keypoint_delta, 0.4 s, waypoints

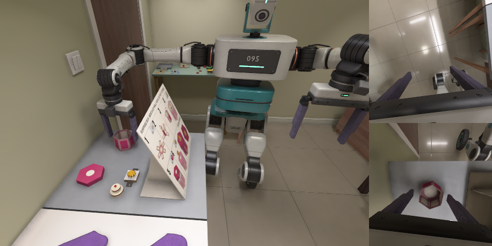R -273 459 603, 0 100 0, 97 0 -23, 111. L 417 341 437, 0 100 0, -98 0 22, 128. Base. Camera 512, -1 55 84, 100 1 0

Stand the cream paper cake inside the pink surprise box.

R500472500483501503516501496 B500500500
